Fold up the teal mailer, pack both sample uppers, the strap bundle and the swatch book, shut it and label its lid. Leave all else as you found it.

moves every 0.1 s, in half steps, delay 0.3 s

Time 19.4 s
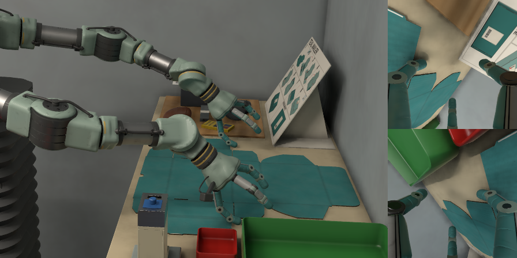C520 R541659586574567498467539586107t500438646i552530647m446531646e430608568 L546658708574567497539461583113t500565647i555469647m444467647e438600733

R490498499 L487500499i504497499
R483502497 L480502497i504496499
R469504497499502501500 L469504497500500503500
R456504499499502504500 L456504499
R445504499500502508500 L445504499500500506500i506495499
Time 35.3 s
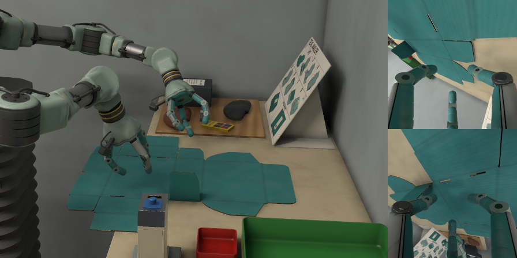C520 R470652621535591523436506577068t500458647i537521647m464521646e417597543 L504653699539566436488573568067t500542647i536479646m463479646e418605767

R478518545466464495500t500499500m499501500 L507532504486488503500
R478518545467464496500t500498500i502501500m498501500 L503536494493494501500
R476518544467466496500 L501528490
R476520541469466494500 L499518490
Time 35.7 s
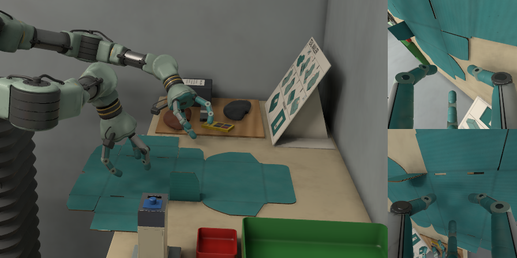C520 R467655628535593511423522560071t500456647i538522647m462522646e425593553 L507656704545557431475582552066t500541647i536479646m464479646e415612769

R478526534475472494500t500499500i501501500
R476536524482480496500
R479542513490490499500
R483542506
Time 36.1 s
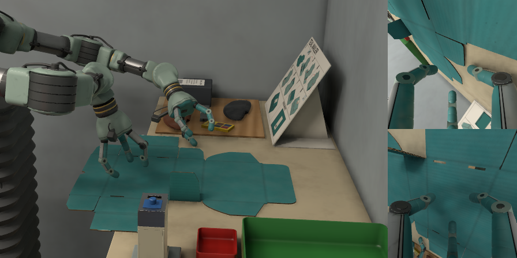C520 R464658636537593501414534538074t500455646i539522647m461523646e431589565 L508661703546556431474583550066t500541647i535480646m464479646e415616767

R489534500
R496524499
R496518499
R499514499
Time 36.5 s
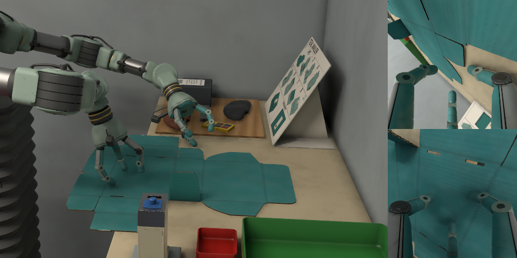C520 R461665638538593498412537530075t500454646i540523647m461523646e433591572 L508661703546556431474583550066t500541647i535480646m464479646e415616767

R499508499
R499504499i501503500
hold
hold
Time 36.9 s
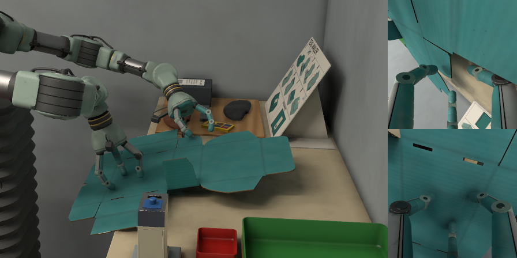C520 R460668638538593497412537530074t500454646i539521646m461523646e433594572 L508661703546556431474583550066t500541647i535480646m464479646e415616767

Ri502503501 L497496500
hold
Ri502504501 L497496497
L499496487
L498496473
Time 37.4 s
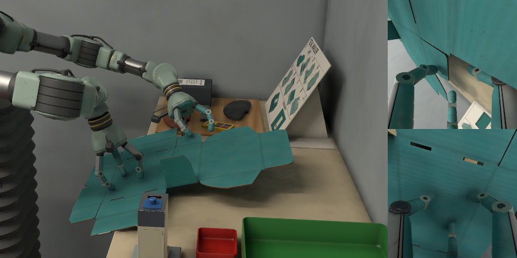C520 R460669638538593497412537530074t500454646i539522646m461523646e433594572 L508661703546556431474583550066t500541647i535480646m464479646e415616767

L500496458
L500496449
L498492451
R499496499i501501500 L497486458
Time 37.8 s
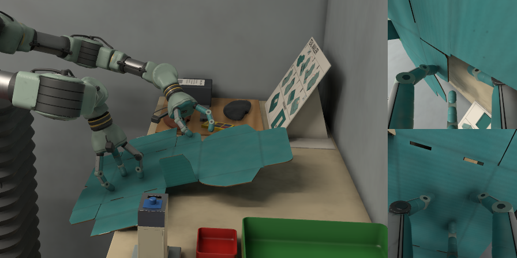C520 R460669638538593497412537530075t500454646i540524647m461523646e433594572 L508661701546556431474583550066t500541647i535480646m464479646e415616766

R499490499 L498484473
R499480499 L496484484
R501470499
R506466497 L497492497
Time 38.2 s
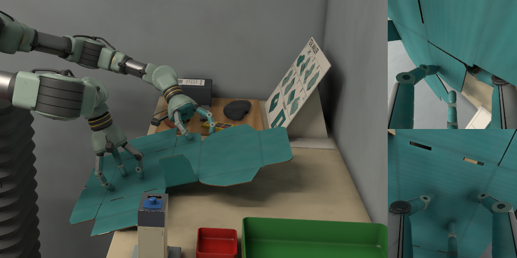C520 R460669638537593498412536530075t500454646i540524647m461523646e433594572 L508660694546556431474583550066t500541647i535480646m464479646e418615764

R511466497500502503500i501499500
R523470497503506508500
R544478496504512518500i499499500
R564490493506518525500i499499500
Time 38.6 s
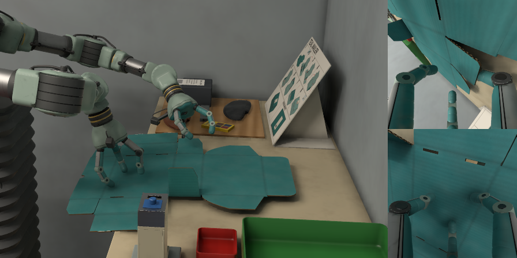C520 R461665638538593498412537530076t500454646i541525647m461523646e433592572 L508659692546556431474583550066t500541647i535480646m464479646e418614764

R579498491507522532500 Lt500499500
R585502491507524535500
R585504491507526535500
R578508493507524532500
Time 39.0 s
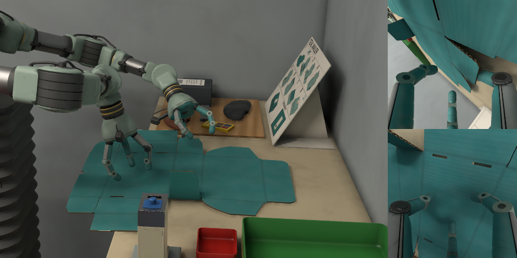C520 R467662638529596497411529536076t500454646i541524647m461523646e433590573 L508659692546556431474583550066t500541647i535480646m464479646e418614764

R561520493506520525500
R542530494506514517500
R523538494503508508500
R508538497
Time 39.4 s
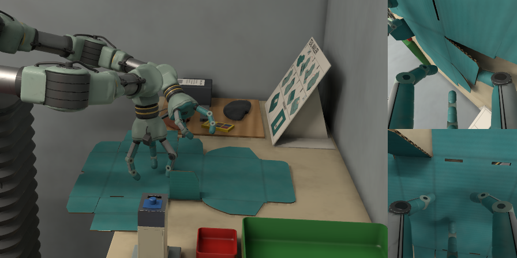C520 R481663637508600498413509549076t500454646i540523647m461523646e436592581 L508659692546556431474583550066t500541647i535480646m464479646e418614764

R500534497m499500500
R497532497
R497536497m498500501
R499538496i498500501 Lt500499499
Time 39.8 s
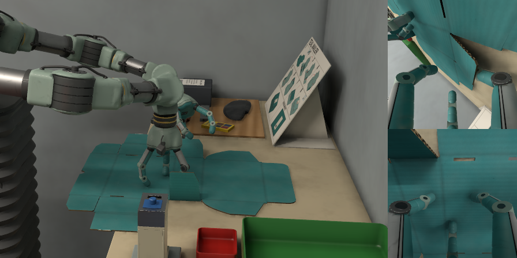C520 R487668636500600500416500554076t500454646i541523646m461523646e436596588 L508659692546556431474583550066t500541647i535480646m464479646e418614764

Ri498500502m497500502
R496538496i497499502m497499502
hold
Rm496499503
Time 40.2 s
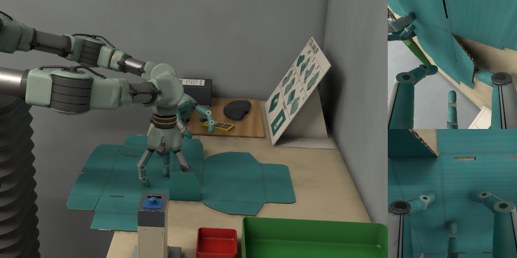C520 R487669636500600500416500555076t500454646i542523645m462524645e437597589 L508658692546556431474583550066t500542647i535480646m464479646e418614763

Rt500500501i496499503m496499503
Lt500498500
Rm495499503
hold
Ri495499502m494499502 L506500497
hold
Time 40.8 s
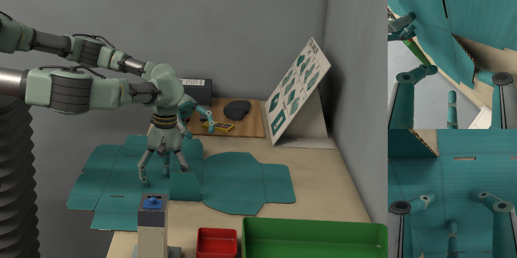C520 R487668636500600501416500554076t500454647i541523646m462523646e437597589 L508659692546556431474583550066t500541646i535480646m464479646e419615763

L506500497
Rm493499501 Lt500498500
Ri494499502
hold
Rm492499502
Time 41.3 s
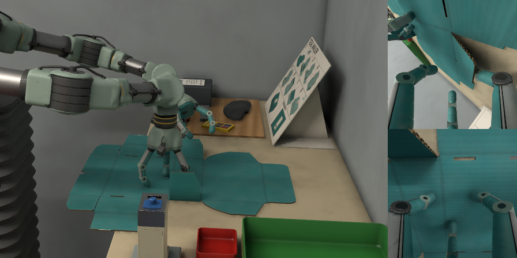C520 R487668636500600501416499554076t500454647i541523646m462523647e437597589 L508659692546556431474583550066t500541646i535480646m464479646e419615762

hold
L501496499
Rm492500502 L499492499
Ri494500502 L497484494497502500500t500495499i494504499m506504499
Rm491500502 L496474487499504499500t500489498i487508497m513508497
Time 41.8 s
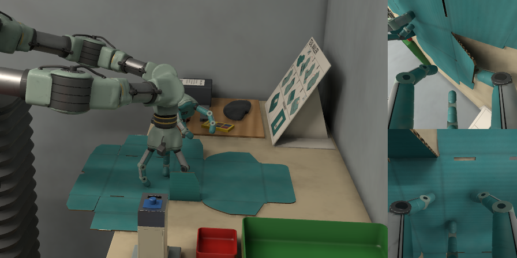C520 R486668636500600500416500554076t500454647i541523646m461523646e437597589 L508659692546556431474583550066t500541647i535480646m464479646e419615762

Ri493499502 L497464475501508499500t500482495i478512493m522512493
L496460462504510499500t500483495i481511493m519511493
Rt500501500 L496462451504514499500t500507502i510494503m491495503
Rm490500502 L495468442504514499500t500515504
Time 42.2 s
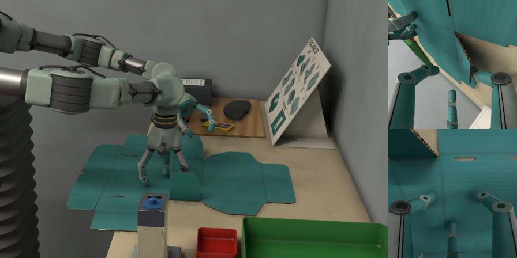C520 R486668636499600500416499554076t500454647i541523647m461523646e437597589 L508657691546555430475583549055t500537646i530483645m469483645e419614763

L495478439504514499500t500517504
L494490435504514499500t500509501
L497502435504514499500t500505501i502499500
Rm489501502 L497512435504514499500t500502500
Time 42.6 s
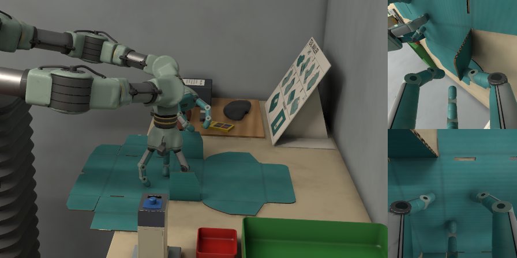C520 R486668636499600500416499554076t500454647i541523647m461523646e437597589 L507650684542556428479583552047t500535646i526485645m474485645e422610761

Ri493499502 L497524438504514499500t500499500
Rt500501499 L495532442503516497500t500497500
Ri493499501 L496540451503516497500t500496500
L496544459504516496500t500496500
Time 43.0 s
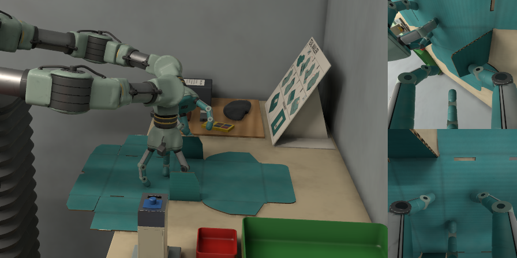C520 R486668636499600500416499554076t500454647i540523647m461523647e437597589 L506650674536557427484581556063t500544647i533481646m468481647e426610755

Ri493500501 L498542470503514497500t500496500
R499540499t500499500 L498532479503512497500
Rt500499501 L501514496t500498499
L500494508503502500500t500497499i499500500m501500500
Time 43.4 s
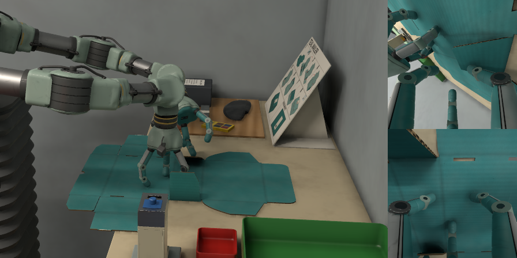C520 R486668636499600501416499554075t500455646i540523647m460523647e437597589 L505656665531559425491580559061t500541647i533481646m467481647e429613747

L503476523504500499500t500495499i495503499m506503499
L503464537506498500500t500491498i488507497m512507497
Rm489502501 L504460552508498500500t500482494i477513491m523513491
Rt500498500i494500501 L503460571510498501500t500477491i472516486m528516486
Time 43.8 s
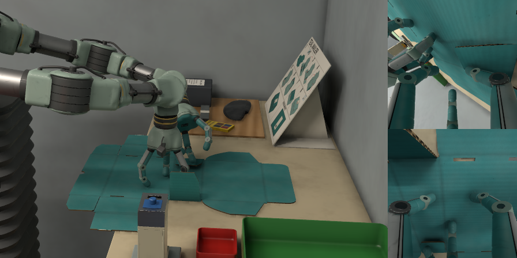C520 R486668636499600501416499554075t500455646i540523646m460523647e437597589 L505659663527559424495580560058t500536646i533481646m468481647e430615744

Rt500498501i494500502 L499464586511498500500t500507502i508496503m492495503
L488466595511498500500t500515506i517490508
R499540499t500497501 L464466594
L438468582503498503500
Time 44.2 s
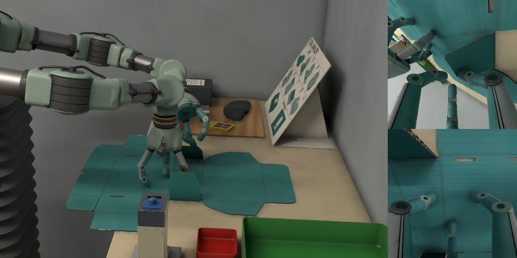C520 R486668636499600501416499554075t500455646i540523646m460523646e437597589 L505653671528562427495577564013t500518641i512493639m489493639e429609750

L408482561497496503500
L388498539494492503500
L373514523492490503500
Rt500496501 L369518516490490501500
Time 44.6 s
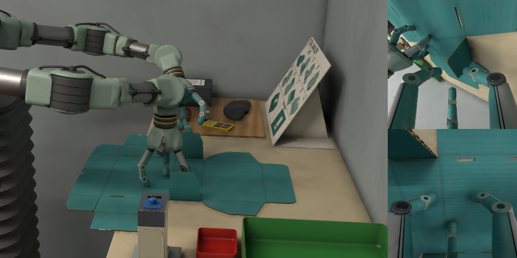C520 R486668636499600500416499554075t500455647i540523647m460523646e437597589 L500647687529566431494574567048t500532647i528484647m472484646e422604762

Rt500496500i495500501 L366522513489490503500
Rm489502502 L366522511489490503500
Rt500495500 L367524503487490504500
L371524491484490507500
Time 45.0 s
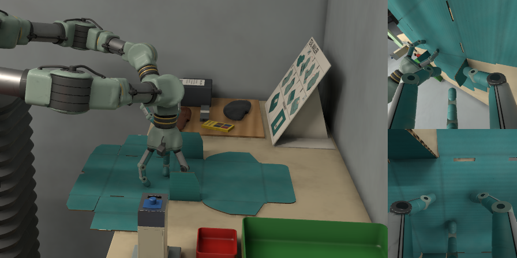C520 R486668636499600500416499554075t500455647i540523647m460523646e437597589 L480648692533563430490576564050t500533647i528483647m471483646e408604778

L380526468476488513500
L392528450470488516500
Ri495500502 L416524445470490516500e459562502
L439518454476492513500e458580495
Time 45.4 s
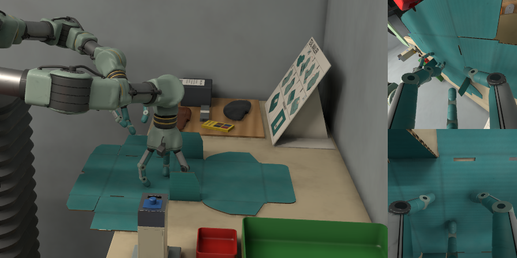C520 R486668636499600500416499554076t500453646i540523646m460523646e437597589 L458652693537559428485580558050t500533647i528483647m471483646e392605788

L455512463482494510500e452590489
Rt500498501 L460512469484494510500e448592485
Rm488503502 L462514470486494509500e446590480
L450520462482492510500e433602471
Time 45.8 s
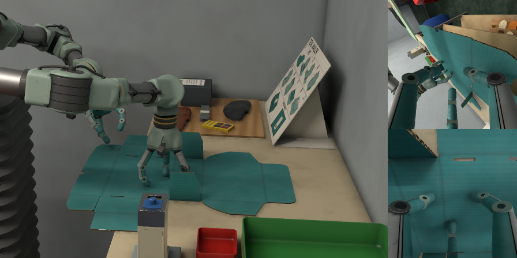C520 R486668636499600501416499554076t500453646i540523646m460523646e437597589 L443656685537550422475587543050t500533647i528483647m471483646e384613789

L440526452476490513500e418616458
L442536451476490513500e411616451
L459548459482492510500e422598448
L483554472e445574454
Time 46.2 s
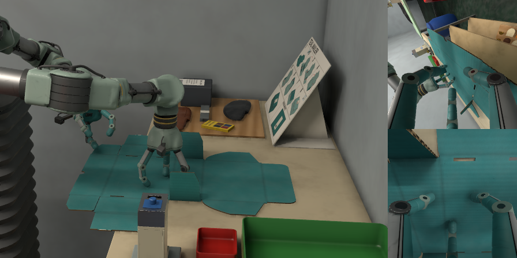C520 R486668636500600500416499554076t500453647i540523646m461523646e437597589 L435658680537544419469589534050t500533647i528483647m471483646e375629786

L507550479494498503500e470556459
Rt500499500 L527536484e491544460
Rm487503502 L540520486e507538462
L542506488e515532465
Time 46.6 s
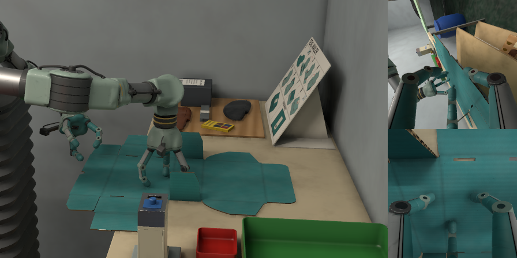C520 R486668636500600500416499554076t500453647i540523646m460523646e437597589 L428664673539537416463590522050t500533647i528483647m471483646e363646778

L538500490e517528469
L528498494e511520477
Le507510487
L508500497
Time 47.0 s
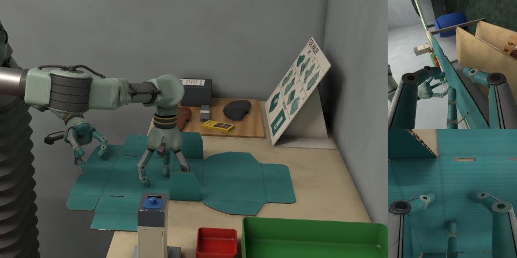C520 R486668636499600501416499554076t500454647i540523646m460523647e437597589 L432669670539536415462590521050t500533647i528483647m471483646e362653772

hold
hold
hold
hold
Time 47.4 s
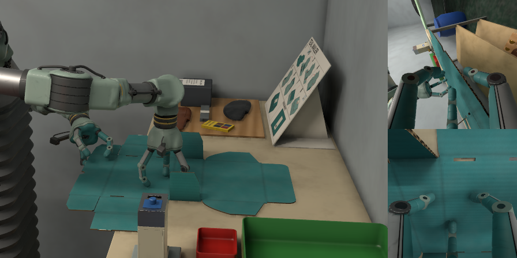C520 R486668636499600501416499554076t500454647i540523646m460523647e437597589 L436669670539536415462590521050t500533647i528483647m471483646e364655769

hold
hold
Rt500500501 L501502501
Rm486503501
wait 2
Rt500499500i496499502 L503486497506500497500e501506493
L501470496510502493500e506510486
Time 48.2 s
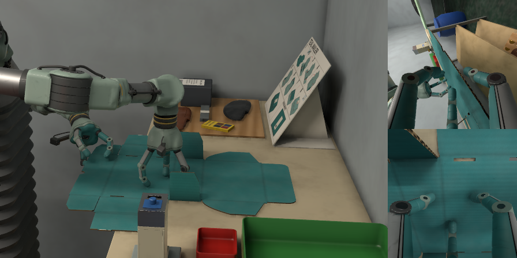C520 R486668636500600500416500554076t500454647i540524646m460523647e437597589 L436669670539536415462590521050t500533647i528483647m471483646e364655769

L503448492520506486500e517514477
L507436490528508480500e537514472
Ri496498502 L515428487535510476500e566506470
L527428484537510474500
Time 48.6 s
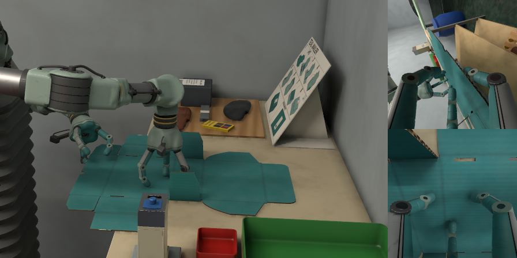C520 R486668636500600500416500554076t500454647i540524646m460523647e437597589 L436667670539538416464590524050t500533647i528483647m471483646e364656768

L544434484538512476500t500495498
Rt500500499m486503501 L556442483539512477500t500493498
L571456483540512480500t500491498
L578472481540510483500t500490498
